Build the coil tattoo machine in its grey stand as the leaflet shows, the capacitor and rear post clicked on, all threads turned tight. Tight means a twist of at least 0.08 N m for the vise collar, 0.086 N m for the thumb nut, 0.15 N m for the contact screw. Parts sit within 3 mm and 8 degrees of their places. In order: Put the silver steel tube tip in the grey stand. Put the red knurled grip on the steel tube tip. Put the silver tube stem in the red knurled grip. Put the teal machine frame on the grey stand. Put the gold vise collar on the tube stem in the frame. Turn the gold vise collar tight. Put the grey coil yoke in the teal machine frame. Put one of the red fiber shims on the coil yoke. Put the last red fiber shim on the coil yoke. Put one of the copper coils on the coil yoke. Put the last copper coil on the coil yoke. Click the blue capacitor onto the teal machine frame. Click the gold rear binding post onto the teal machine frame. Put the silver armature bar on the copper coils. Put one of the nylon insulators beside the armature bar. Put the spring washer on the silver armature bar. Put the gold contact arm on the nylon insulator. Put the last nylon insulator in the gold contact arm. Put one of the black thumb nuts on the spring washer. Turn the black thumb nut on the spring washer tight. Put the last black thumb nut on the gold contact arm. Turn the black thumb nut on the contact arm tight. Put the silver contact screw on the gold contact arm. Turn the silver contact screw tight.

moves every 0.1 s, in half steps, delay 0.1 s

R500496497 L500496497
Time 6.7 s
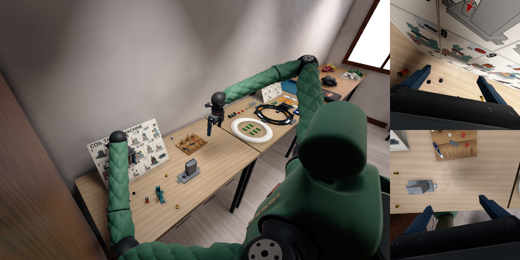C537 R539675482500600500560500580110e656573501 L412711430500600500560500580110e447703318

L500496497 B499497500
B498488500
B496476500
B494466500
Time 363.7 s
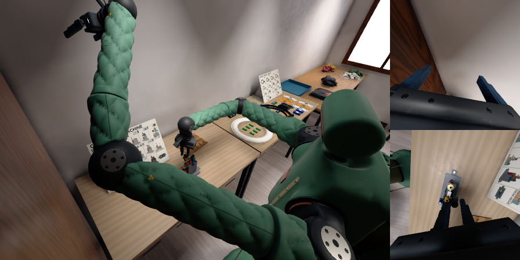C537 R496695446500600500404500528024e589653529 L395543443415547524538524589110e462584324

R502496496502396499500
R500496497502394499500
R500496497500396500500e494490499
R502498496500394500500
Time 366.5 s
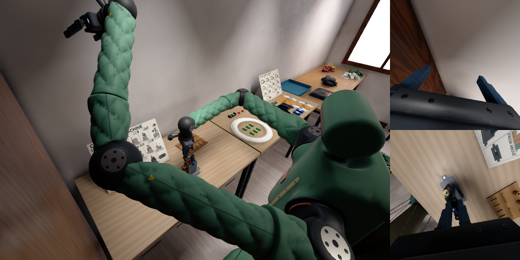C537 R496695446500600500456500590014e589638531 L395543443415547524538524589110e462584324

hold
hold
R502498496501538502500
R502498496501574502500
R500498497500586500500
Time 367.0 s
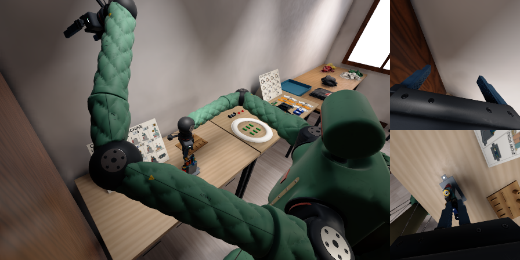C537 R496695446500600500466500594014e589639531 L395543443415547524538524589110e462584324

R500498497500588500500
R500498497500588500500e496508498
R500498497501586502500
R500498497501588502500
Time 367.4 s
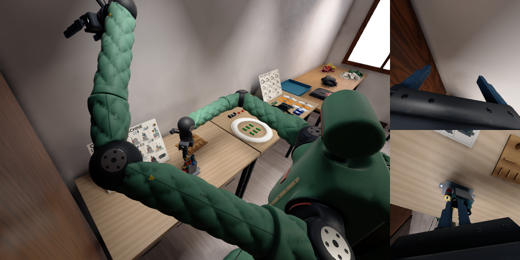C537 R496695446501600500532500595014e589640531 L395543443415547524538524589110e462584324

R500498497500586503500
R502498499498588501500
R502498499500584500500e496508498
R502498499500574500500
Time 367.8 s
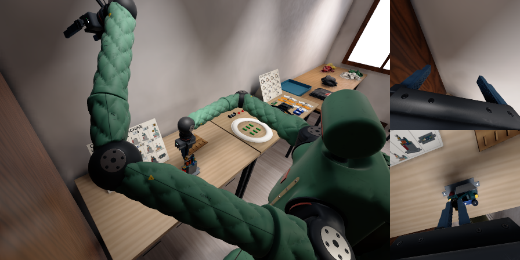C537 R496695446500600500583500555014e589642531 L395543443415547524538524589110e462584324

R503498497501558502500
R503498497501552502500
R502500499500550500500
R500500497500550500500
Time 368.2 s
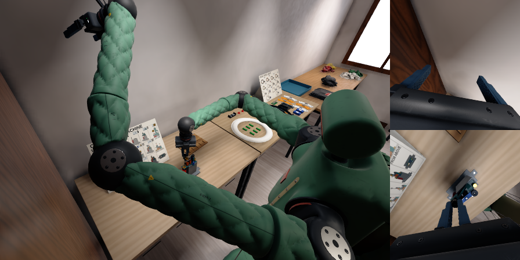C537 R496695446500600500600500510014e589643530 L395543442415547524538524589110e462584324

R500500497500550500500
R502498499501550502500
R502498499501550502500
R502498499501550502500e496504498
